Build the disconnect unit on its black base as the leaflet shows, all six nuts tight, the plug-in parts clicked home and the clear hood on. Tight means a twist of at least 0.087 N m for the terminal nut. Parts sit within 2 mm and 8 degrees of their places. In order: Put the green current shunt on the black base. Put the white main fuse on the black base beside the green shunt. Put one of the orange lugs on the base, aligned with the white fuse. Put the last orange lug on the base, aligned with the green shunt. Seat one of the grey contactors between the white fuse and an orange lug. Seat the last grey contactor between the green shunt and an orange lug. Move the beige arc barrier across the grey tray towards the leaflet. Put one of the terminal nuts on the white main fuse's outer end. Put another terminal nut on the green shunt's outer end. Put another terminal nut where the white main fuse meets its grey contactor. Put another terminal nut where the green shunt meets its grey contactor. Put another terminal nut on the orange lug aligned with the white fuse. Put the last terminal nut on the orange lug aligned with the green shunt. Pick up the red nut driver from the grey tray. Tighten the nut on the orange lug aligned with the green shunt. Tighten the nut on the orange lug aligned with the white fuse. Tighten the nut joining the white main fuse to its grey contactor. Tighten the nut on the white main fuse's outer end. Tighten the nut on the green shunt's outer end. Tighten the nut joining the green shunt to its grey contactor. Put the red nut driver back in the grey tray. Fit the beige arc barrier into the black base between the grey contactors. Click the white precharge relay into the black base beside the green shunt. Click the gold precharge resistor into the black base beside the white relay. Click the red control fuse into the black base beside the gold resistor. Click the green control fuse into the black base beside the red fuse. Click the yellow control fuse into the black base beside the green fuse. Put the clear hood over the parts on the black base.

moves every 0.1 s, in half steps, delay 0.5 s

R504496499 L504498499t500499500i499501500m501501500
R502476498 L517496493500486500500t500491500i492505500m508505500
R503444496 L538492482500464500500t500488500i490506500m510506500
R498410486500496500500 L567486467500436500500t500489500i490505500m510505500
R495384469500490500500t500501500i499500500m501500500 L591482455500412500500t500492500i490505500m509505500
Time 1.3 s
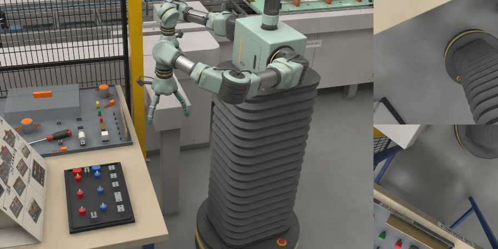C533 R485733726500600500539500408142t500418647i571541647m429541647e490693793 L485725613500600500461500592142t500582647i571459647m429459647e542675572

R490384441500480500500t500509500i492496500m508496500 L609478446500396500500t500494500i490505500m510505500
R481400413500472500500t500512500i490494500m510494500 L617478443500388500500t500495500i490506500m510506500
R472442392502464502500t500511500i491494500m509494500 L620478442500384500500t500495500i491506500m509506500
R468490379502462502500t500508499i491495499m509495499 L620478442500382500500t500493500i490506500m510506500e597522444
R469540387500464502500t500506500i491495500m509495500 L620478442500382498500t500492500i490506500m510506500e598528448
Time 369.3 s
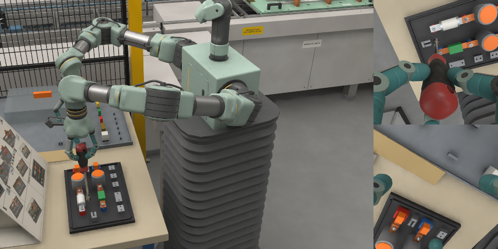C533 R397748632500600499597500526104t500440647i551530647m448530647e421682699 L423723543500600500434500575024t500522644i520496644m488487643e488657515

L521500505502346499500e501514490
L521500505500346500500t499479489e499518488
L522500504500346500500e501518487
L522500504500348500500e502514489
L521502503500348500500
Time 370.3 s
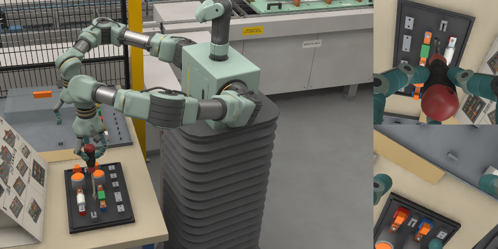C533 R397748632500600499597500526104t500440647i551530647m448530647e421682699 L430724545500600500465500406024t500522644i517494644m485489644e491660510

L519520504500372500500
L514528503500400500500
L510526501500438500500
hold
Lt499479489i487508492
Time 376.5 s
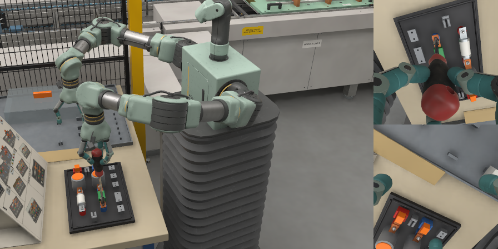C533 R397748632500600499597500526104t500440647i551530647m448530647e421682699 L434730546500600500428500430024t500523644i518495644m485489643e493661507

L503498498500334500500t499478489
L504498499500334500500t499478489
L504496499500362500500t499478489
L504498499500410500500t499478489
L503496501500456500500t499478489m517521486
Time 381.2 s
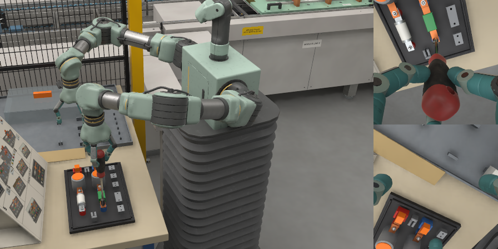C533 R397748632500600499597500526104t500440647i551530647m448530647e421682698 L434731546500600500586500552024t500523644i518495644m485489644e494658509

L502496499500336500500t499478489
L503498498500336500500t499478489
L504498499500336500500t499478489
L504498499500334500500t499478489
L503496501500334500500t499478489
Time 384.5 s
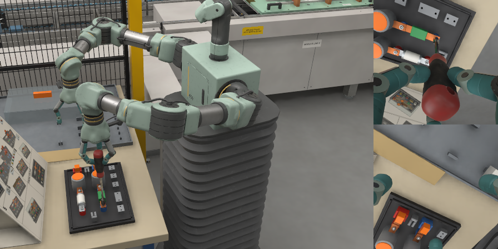C533 R397748632500600499597500526104t500440647i551530647m448530647e421682699 L434731546501600500591500459024t500523644i518495644m485489644e492666506

L504502499500656500500t499479489
L504502499500656500500t499479489
L506502498500656500500t499479489
L506502498500658500500t499479489
L506502498500658500500t499479489
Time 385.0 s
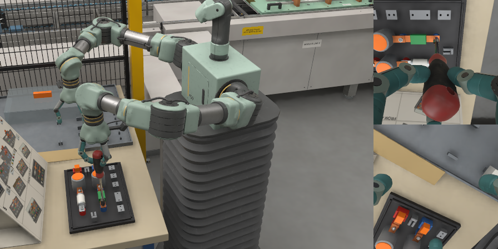C533 R397748632500600499597500526104t500440647i551530647m448530647e421682698 L434731546500600500556500417024t500523644i518495644m485489644e492664507

L506502498500658500500t499479489
L505502497500658500500t499479489
L506502498500658500500t499479489
L504502499500656500500t499479489
L504502499500656500500t499479489
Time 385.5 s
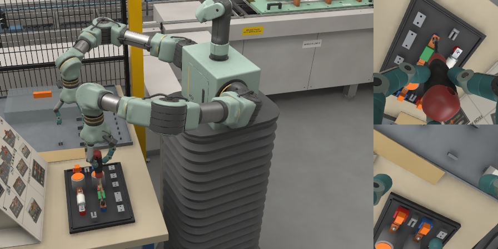C533 R397748632500600499597500526104t500440647i551530647m448530647e421682698 L434731546500600500456500410024t500523644i518495644m485489644e493662507

L503502498500656500500t499479489
L503502498500658500500t499479489
L503502498500658500500t499479489
L504502499500658500500t499479489
L504502499500658500500t499479489
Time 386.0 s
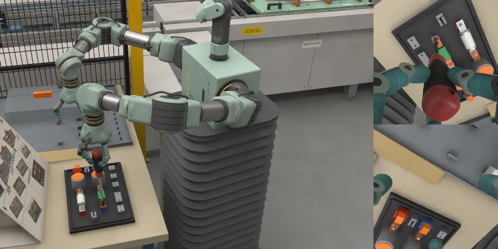C533 R397748632500600499597500526104t500440647i551530647m448530647e421682698 L434731546500600500400500495024t500523644i518495644m485489644e493660508

L504502499500658500500t499479489
L503502498500656500500t499479489
L503502498500656500500t499479489
L503502498500656500500t499479489
L504502499500658500500t499479489i490506495
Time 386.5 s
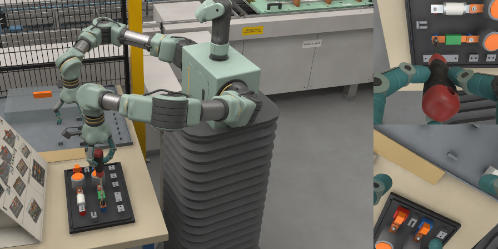C533 R397748632500600499597500526104t500440647i551530647m448530647e421682698 L434731546500600500446500584024t500523644i518495644m485489644e493659508

L503502501500658500500t499479489
L503498501500626500500t499479489
L502494499500568500500t499479489
L503490498500490500500t499479489e497494507
L503490498500420500500t499478489e499494506
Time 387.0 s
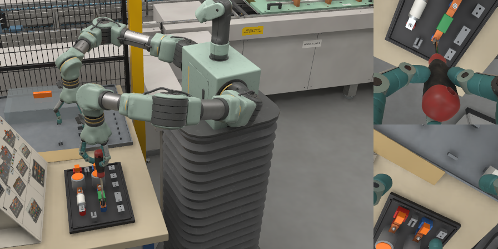C533 R397748632500600499597500526104t500440647i551530647m448530647e421682698 L435731546500600500546500589024t500523644i518495644m485489644e493658509

L504492499500372500500t499478489
L504494499500348500500t499479489
L504496499500338500500t499479489
L504498499500336500500t499479489
L503498501500334500500t499478489
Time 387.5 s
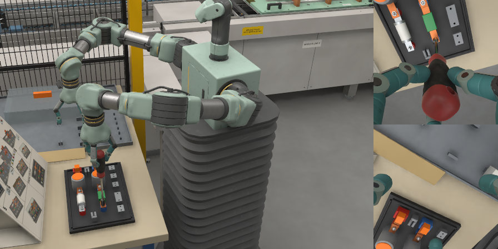C533 R397748632500600499597500526104t500440647i551530647m448530647e421682698 L434731546500600500586500551024t500523644i518495644m485489644e494657509

L503498501500334500500t499478489
L503496501498334501500t499479489
L504496499498336501500t499479489
L504496499500336500500t499479489
L504498499500336500500t499478489
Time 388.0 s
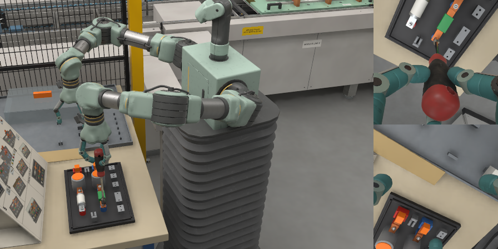C533 R397748632500600499597500526104t500440647i551530647m448530647e421682699 L434730546500600500501500600024t500523644i518495644m485489644e494658509

L504498499500334500500t499478489
L502498499500334500500t499479489
L502496499500334500500t499479489
L503496501500336500500t499479489
L504498499500336500500t499478489e494506502
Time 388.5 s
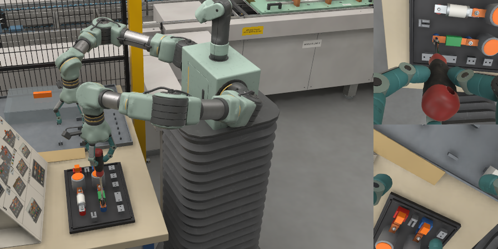C533 R397748632500600499597500526104t500440647i551530647m448530647e421682699 L435730546500600500411500545024t500523644i518495644m485489644e494659508

L504498499500336500500t499478489
L504498499500334500500t499479489
L503496501500334500500t499479489
L504498499500334500500t499479489
L502496499500336500500t499478489
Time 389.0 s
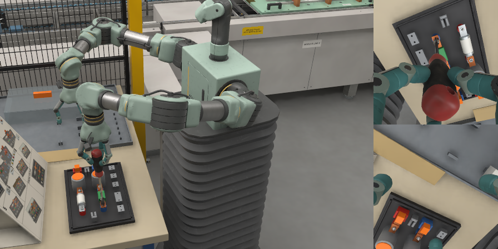C533 R397748632500600499597500526104t500440647i551530647m448530647e421682699 L434730546500600500414500449024t500523644i518495644m485489644e493660508

L503498498500336500500t499478489
L503498498500336500500t499479489
L504498499500362500500t499479489
L503496501500408500500t499479489
L503496501t499479489
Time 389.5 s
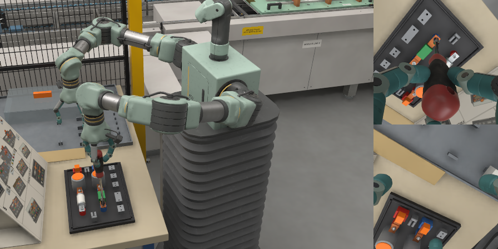C533 R397748632500600499597500526104t500440647i551530647m448530647e421682699 L434730546500600500520500402024t500523644i518495644m485489644e493662507

Lt499478489
Lt499478489
Lt499479489
Lt499479489
L503498501t499479489
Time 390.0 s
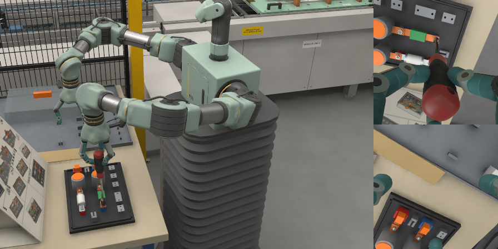C533 R397748632500600499597500526104t500440647i551530647m448530647e421682699 L434731546500600500590500456024t500523644i518495644m485489644e493664506

L501500502t499478489
L501504502t499478489
L503508501500508500500t499479489
L503508501500546500500t499479489
L504504499500592500500t499479489
L504504499500630500500t499479489
L504504499500648500500t499479489
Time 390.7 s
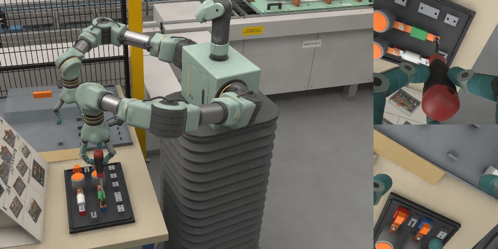C533 R397748632500600499597500526104t500440647i551530647m448530647e421682699 L434731546500600500591500459024t500523644i518495644m485489644e492664507

L503504498500656500500t499479489
L503504498500658500500t499479490
L505504497500658500500t499479490
L506504498500658500500t499479490
L506504498500658500500t499479489
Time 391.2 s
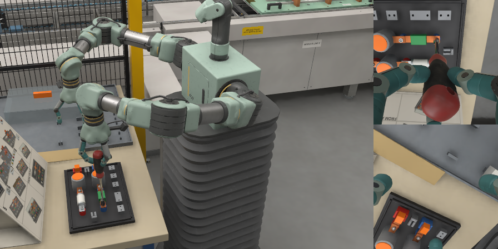C533 R397748632500600499597500526104t500440647i551530647m448530647e421682698 L434731546500600500556500417024t500523644i518495644m485489644e492664507

L506504498500658500500t499479489
L503502498500658500500t499479489
L503502498500658500500t499479489
L503502498500656500500t499479489
L504502499500656500500t499479489
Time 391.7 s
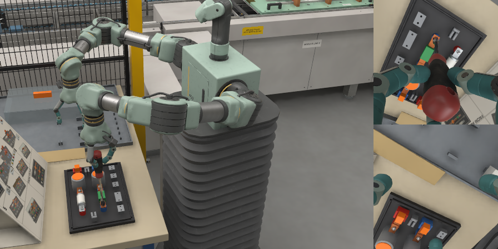C533 R397748632500600499597500526104t500440647i551530647m448530647e421682698 L434731546500600500455500411024t500523644i518495644m485489644e493662508

L504502499500656500500t499479489
L504502499500658500500t499479489
L504502499500658500500t499479489m517523485
L503502498500658500500t499479489
L503502498500658500500t499479489
